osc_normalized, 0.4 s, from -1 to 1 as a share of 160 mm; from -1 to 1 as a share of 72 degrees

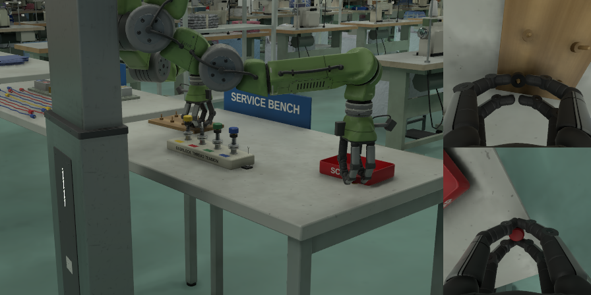R 394 -367 875, 0 0 -100, -29 -96 0, 0, tips 19 -3 146, 18 4 146, -18 2 146, -18 -4 147. L 417 433 834, 0 0 -100, 91 41 0, 17, tips 19 18 130, 18 -15 130, -18 -11 129, -18 10 128. Base. Camera -567 -1415 1313, 49 84 -25, 86 -50 0

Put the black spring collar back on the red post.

[0.000, 0.000, 0.000, 0.000, 0.000, 0.000, 1.00, 0.000, 0.000, 0.000, 0.000, 0.000, 0.000, 0.000, 0.000, 0.000, 0.000, 0.000, 0.000, 0.013, -0.090, 0.233, 0.001, 0.000, -0.014, 0.97, 0.000, 0.000, 0.000, 0.000, 0.000, 0.000, 0.000, 0.000, 0.000, 0.000, 0.000, 0.000, 0.000, 0.000, 0.000]
